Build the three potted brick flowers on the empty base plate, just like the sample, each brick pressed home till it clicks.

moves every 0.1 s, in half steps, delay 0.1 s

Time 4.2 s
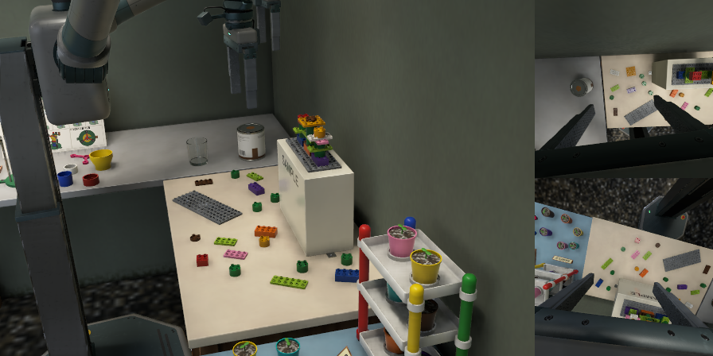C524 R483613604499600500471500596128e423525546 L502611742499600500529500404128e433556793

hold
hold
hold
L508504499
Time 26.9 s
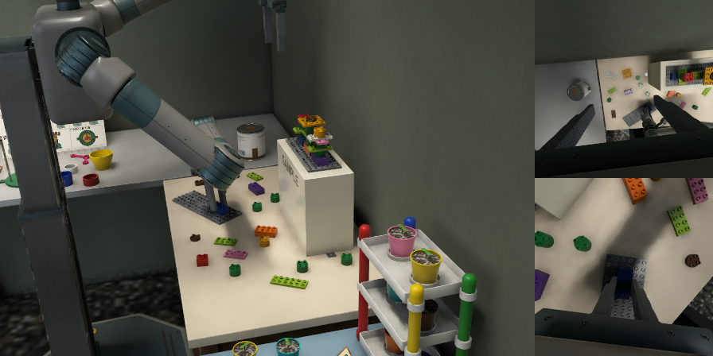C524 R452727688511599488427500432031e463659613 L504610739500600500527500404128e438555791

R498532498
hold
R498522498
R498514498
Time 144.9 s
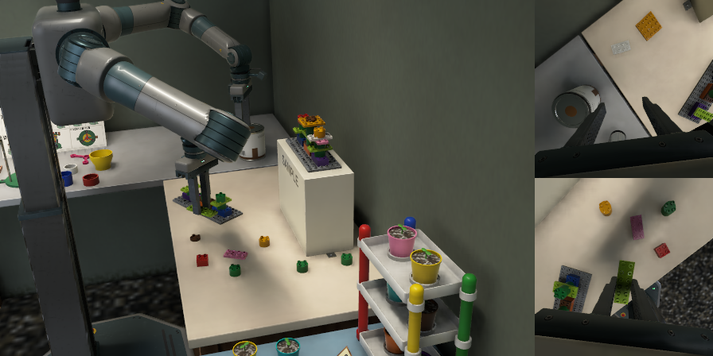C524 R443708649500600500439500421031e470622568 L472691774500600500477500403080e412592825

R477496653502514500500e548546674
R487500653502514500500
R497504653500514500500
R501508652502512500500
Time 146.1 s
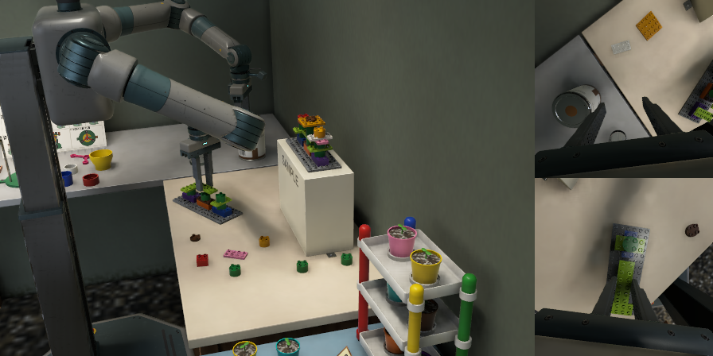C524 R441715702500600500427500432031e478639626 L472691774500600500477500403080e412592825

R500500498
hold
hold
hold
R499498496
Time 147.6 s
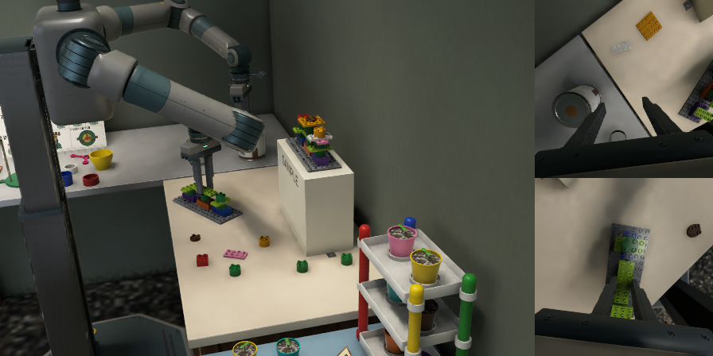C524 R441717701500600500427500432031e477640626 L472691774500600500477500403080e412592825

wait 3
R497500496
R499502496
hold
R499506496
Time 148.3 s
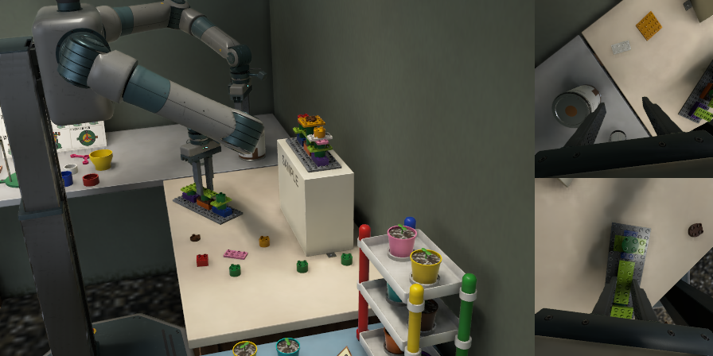C524 R441718701500600500427500431031e477640625 L472691774500600500477500403080e412592825

R500514498
R500520498
R500522498
hold
R499508496
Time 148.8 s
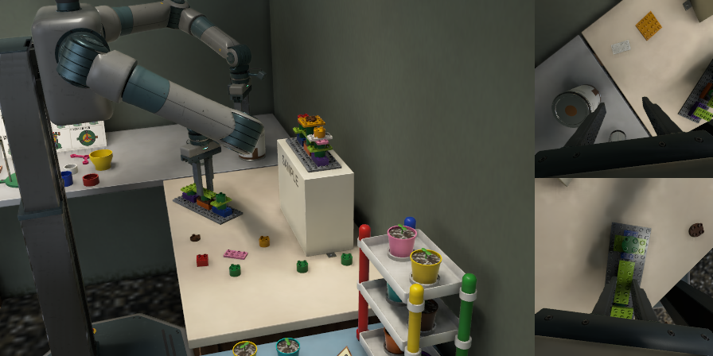C524 R441719701500600500427500431031e476641625 L472691774500600500477500403080e412592825

R499502496
R499500496
hold
hold
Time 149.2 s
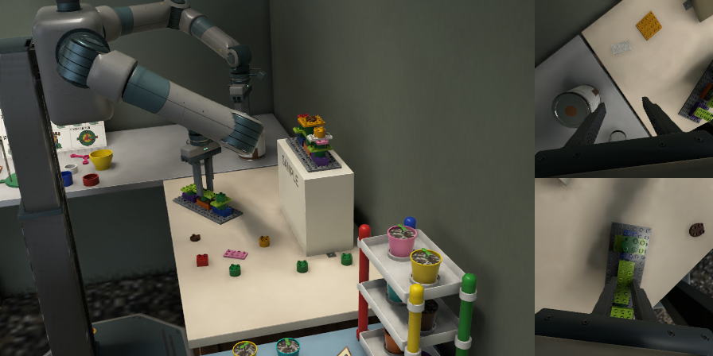C524 R441719701500600500427500431031e476641625 L472691774500600500477500403080e412592825

hold
R498500498500500500517
R498498498
hold
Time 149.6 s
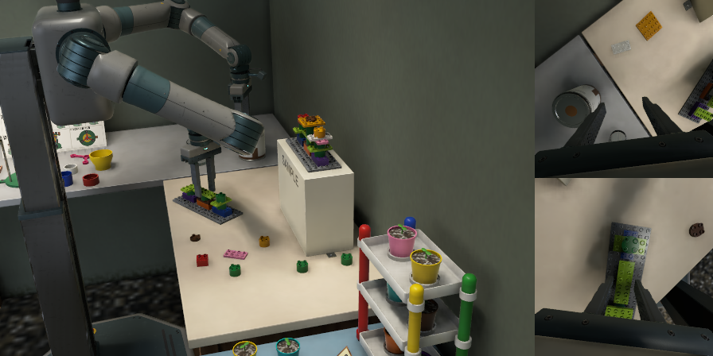C524 R441719701500600500427500431048e476641625 L472691774500600500477500403080e412592825

R500492498
R500482498
R501468494
R508454478500502500500
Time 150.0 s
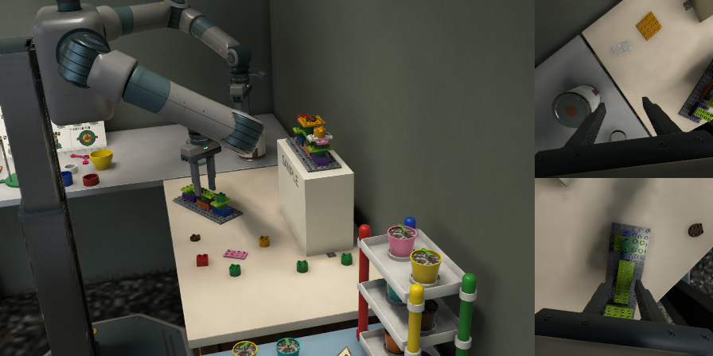C524 R441718701500600500427500431048e477640625 L472691774500600500477500403080e412592825

R519446458500506500500
R535456425500510500500
R550472393500514500500
R560488373500518500500
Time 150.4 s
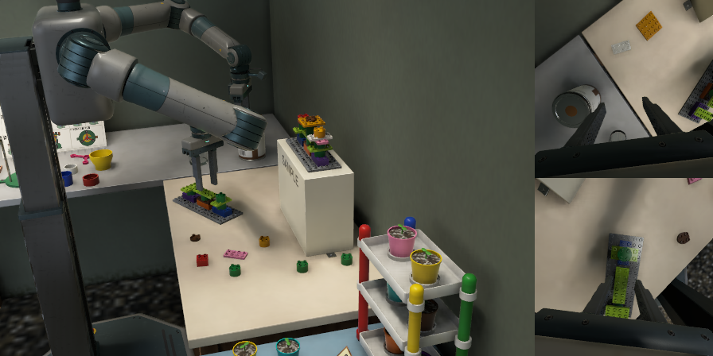C524 R444711694500600500425500434048e479636620 L472691774500600500477500403080e412592825

R565498364500520500500
R566502362500522500500e480460343
R566506362500524500500e472456345
R566506362500524500500
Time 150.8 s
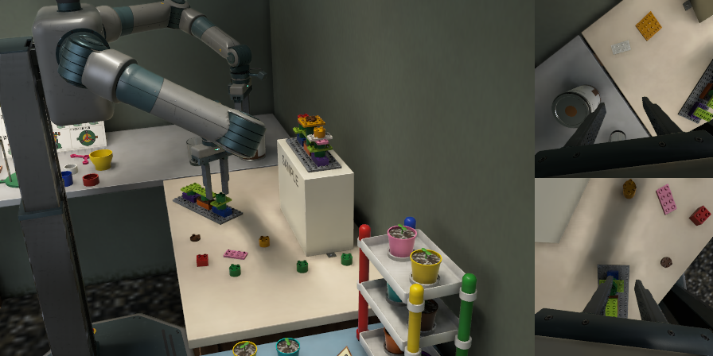C524 R455711674500600500418500442048e478631596 L472691774500600500477500403080e412592825

R566506360500524500500
R566506360500526500500
R566506360500526500500
R566508362500526500500
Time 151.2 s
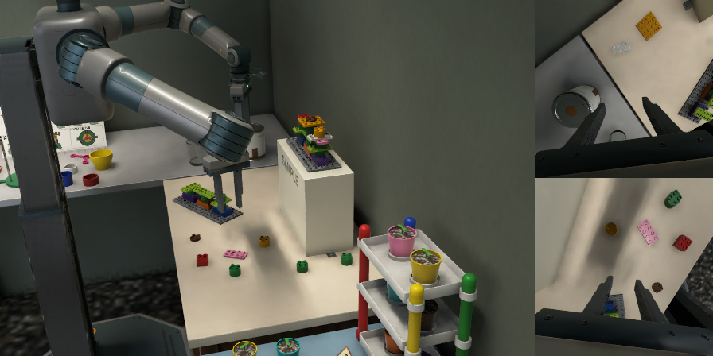C524 R465712652500600501411500454048e471624572 L472691774500600500477500403080e412592825

R566508362498526500500
R567508364498526498500
R567506364498526498500e440456415
R567508364500526498500e442456425
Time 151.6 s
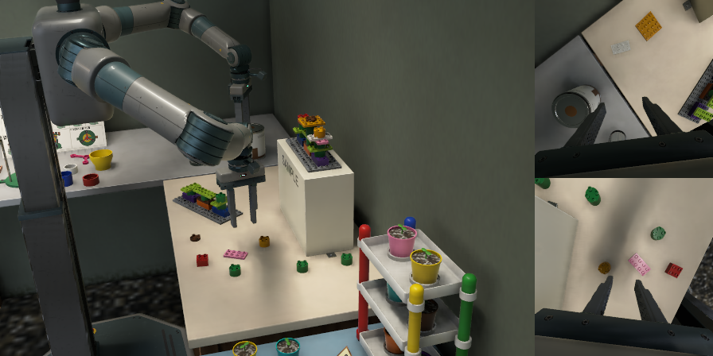C524 R476713631500600500406500467048e461617554 L472691774500600500477500403080e412592825

R571508365500526498500
R576508368500526500500
R583508373500524500500
R596510391500522498500
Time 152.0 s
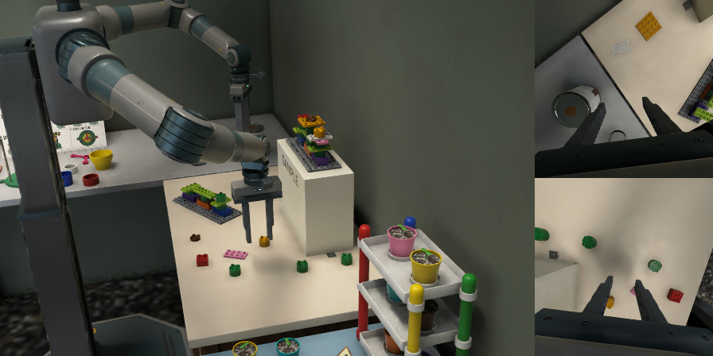C524 R487715610500600500402500480048e452611543 L472691774500600500477500403080e412592825

R608512413500522498500
R620518456500520498500
R620524490500520498500
R594532513498516498500e558528563
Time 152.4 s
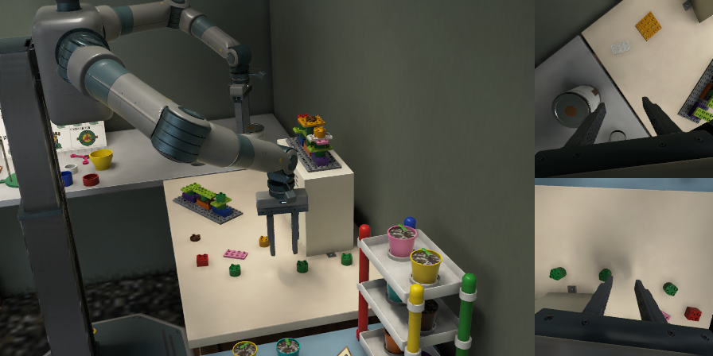C524 R504717597499600501400500492048e451610542 L472691774500600500477500403080e412592825

R562534517
R529526513498506498500
hold
hold
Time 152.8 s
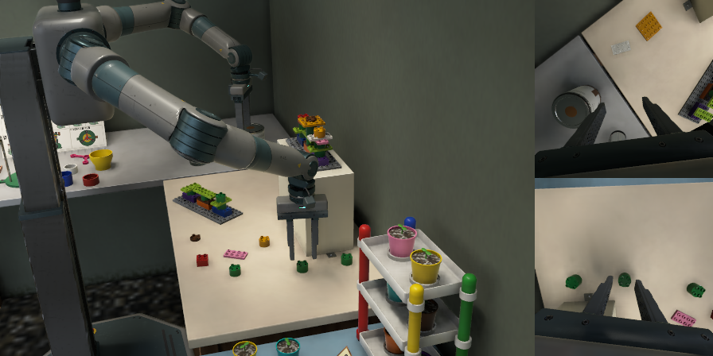C524 R515723599500600500400500498048e458614550 L473691774500600500477500403080e412592825

hold
hold
hold
hold
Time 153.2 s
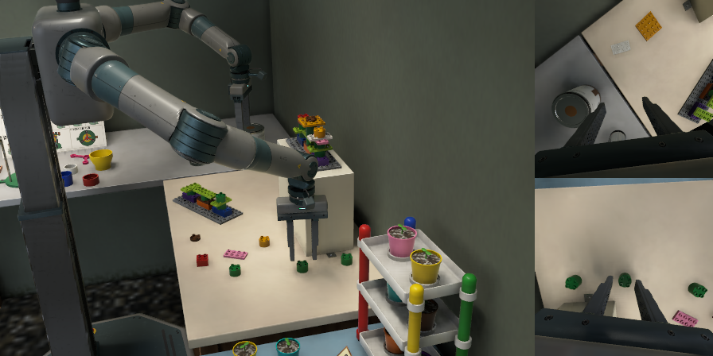C524 R515723599500600500400500498048e458614550 L472691774500600500477500403080e412592825

hold
R497498505
hold
hold
hold
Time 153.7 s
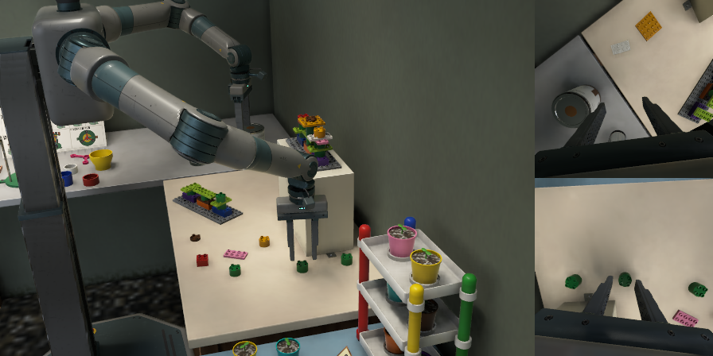C524 R515723600500600500400500498048e458614550 L472691774500600500477500403080e412592825

hold
R494512501
R492526501
R492538501500502500500
R494538503
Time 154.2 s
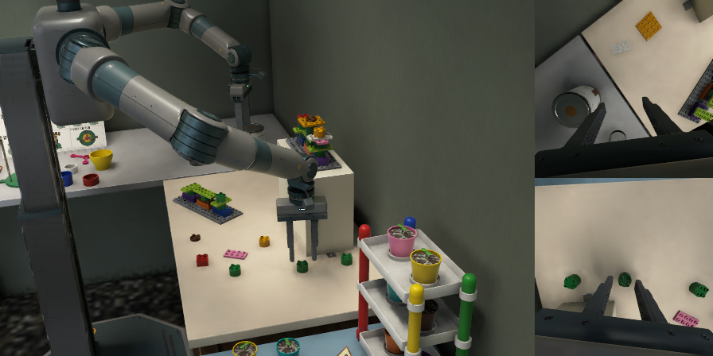C524 R514725600500600500400500498048e458615551 L472691774500600500477500403080e412592825

R496530503
R496518501500500500492
R498508500
R498500500500498500460
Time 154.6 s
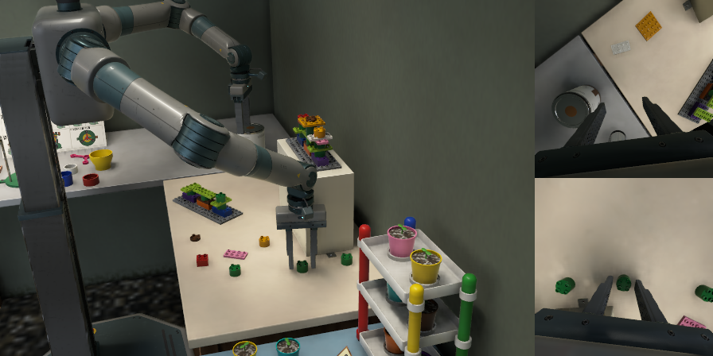C524 R514730600500600500400500499042e459618552 L473691774500600500477500403080e412592825

R498498500500500498460
hold
hold
R498496500500500500500
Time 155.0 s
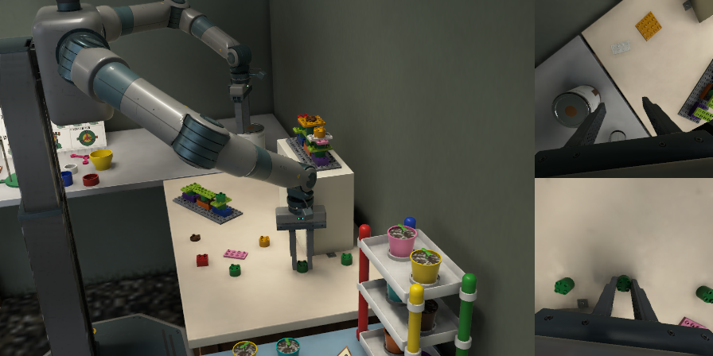C524 R514731600500600500400500499030e459618552 L472691774500600500477500403080e412592825

R498482502
R496464501
R489434498500498500500
R476410492500494500500
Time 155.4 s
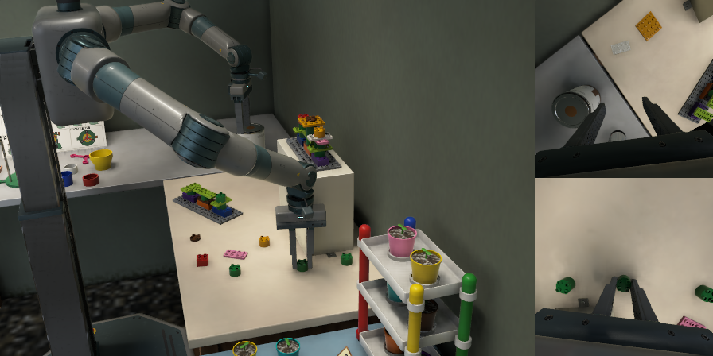C524 R514729600500600500400500499030e459617552 L473691774500600500477500403080e412592825

R444406484500490500500
R414418483500488500500e450448438
R389438504500486502500
R380456534500484502500
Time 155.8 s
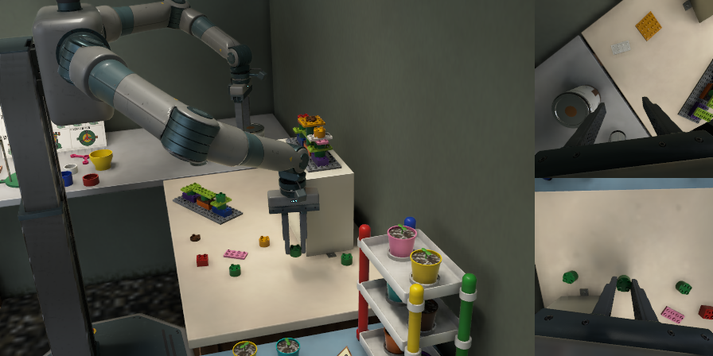C524 R508716598501600500400501495030e453610544 L473691774500600500477500403080e412592825

R385470572500482502500
R394478599500480502500
R405482615500480502500
R413484624500478502500
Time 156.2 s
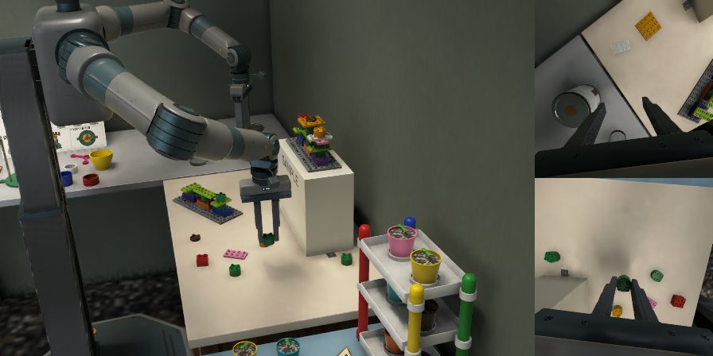C524 R490710606501600500401501486030e449608540 L472691774500600500477500403080e412592825

R418486631500478500500e560530564
R420488632500478500500
R423488634500478500500
R422490632500478502500
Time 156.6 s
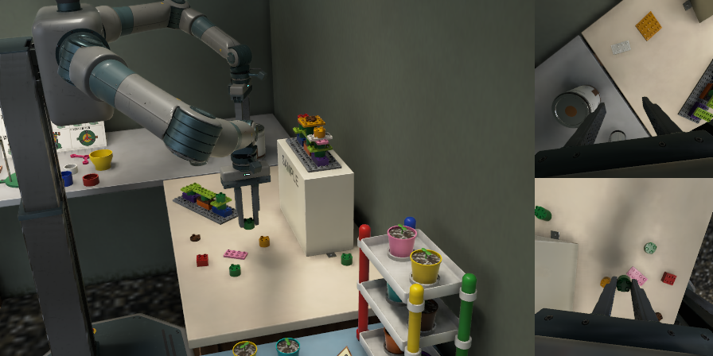C524 R477708626501600500403500474030e457612548 L473691774500600500477500403080e412592825

R423490634502478502500
R423492634502478500500
R423492634502478500500e567542632
R423494634500478500500e563544643
